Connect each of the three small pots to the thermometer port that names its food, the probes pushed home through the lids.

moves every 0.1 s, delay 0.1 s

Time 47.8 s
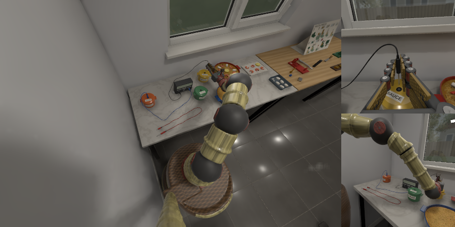C560 R584677480461500592592500539010e579603348

hold
R498503499
R497508499
R497510500
R498508501
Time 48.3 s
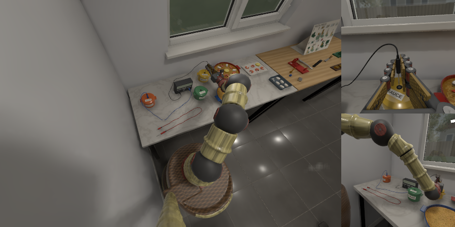C560 R584680480461500592592500539010e579604349

R498505501
R498503501
R499502500
R499502499
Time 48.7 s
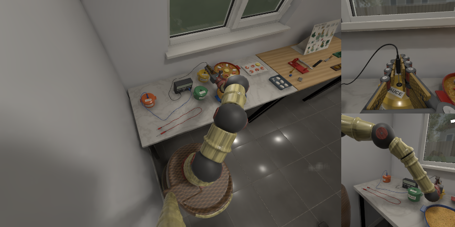C560 R583683481461500592592500539010e579607350

Re498517496
R499499499
Re498514497
Re499513497
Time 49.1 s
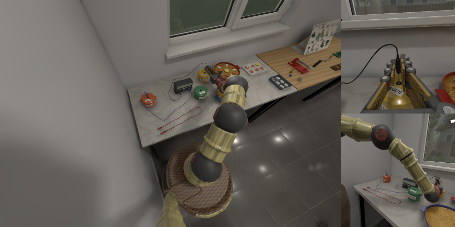C560 R583684481461500592592500539010e578609350

hold
hold
R499500499
R499504498
R499508498
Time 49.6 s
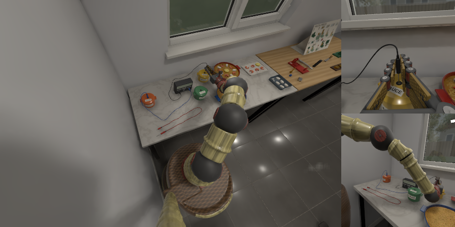C560 R583684481461500592592500539010e578610349

R499510498500500500500
R498511498
R498513498499500500500
R498513498498500500500
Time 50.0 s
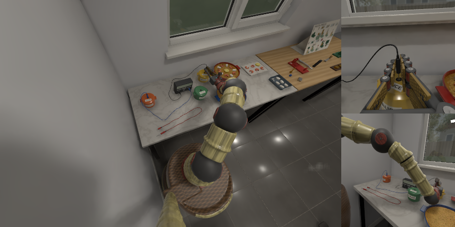C560 R583688481461500592592500539010e578613350

R498516497
R498518497
R498515497497500500500
R498512496
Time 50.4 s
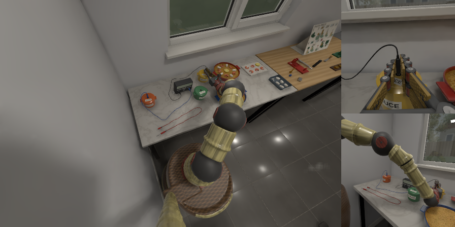C560 R583692481461500592592500539010e579617351

R497512496
R497514496496500499500
R497515496
hold
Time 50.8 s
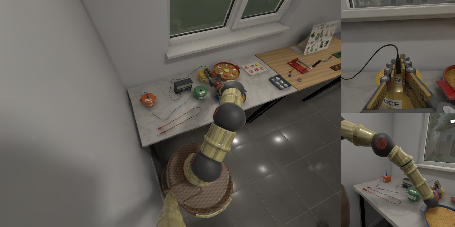C560 R583692482461500592592500539010e579618352

hold
R498507497498500500500
R499500499500500500519
R499498499
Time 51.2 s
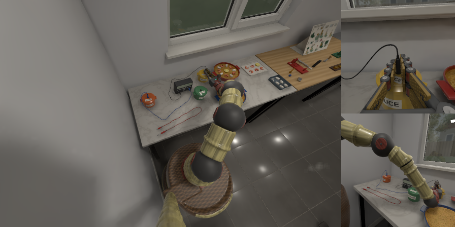C560 R584692483461499592592500539010e579618353

hold
hold
R499496498
hold
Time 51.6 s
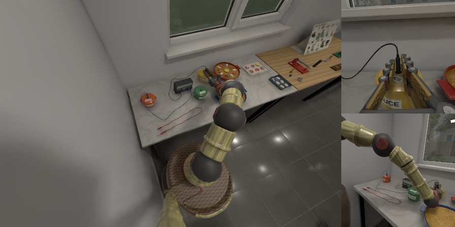C560 R583693481461500592592500539019e579617351

hold
hold
hold
R501497495
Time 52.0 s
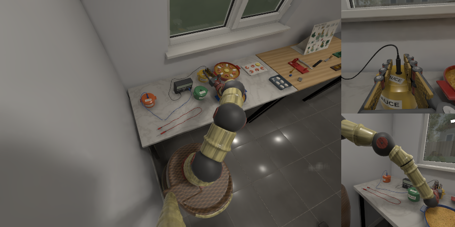C560 R583692481461500592592500539029e579617351

R502494490
R502487483501499498500
R499480476501499495500e499482487
R493472470501499489500
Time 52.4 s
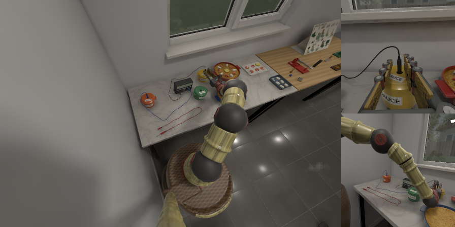C560 R584690476461500592592498539029e579614348

R484466466501499483503
R475464464502498475500
R469467463503496469500
R468472463503494466500
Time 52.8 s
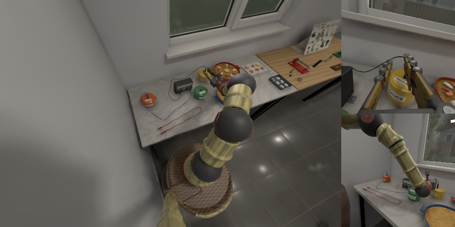C560 R577677463461509592587472540029e574595338

R469477464503493464504
R469481465503492463500
R469484466503490463500
R471487466503489464500
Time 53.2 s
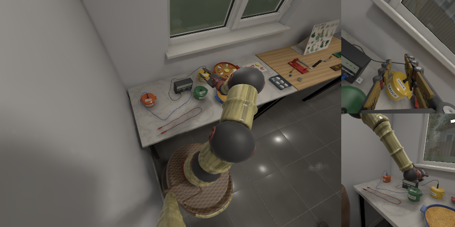C560 R565668449462524589559432544033e564575324

R472489466503487464500
R472491467502486464500
R473491468502485465503
R473493469502484466500
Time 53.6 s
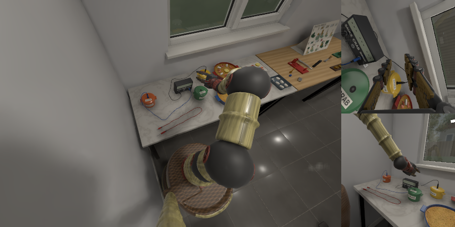C560 R555665437463538585517413546033e555564310

R474494469502482466500
R474496469501481467500
R474495469501480467500
R475496470500479468500
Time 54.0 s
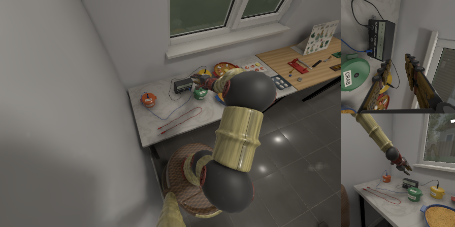C560 R544663423466554577458418540036e546556296

R475496470500477469500
R475498470500476470500
R475499470500475471503
R475499471499474472503
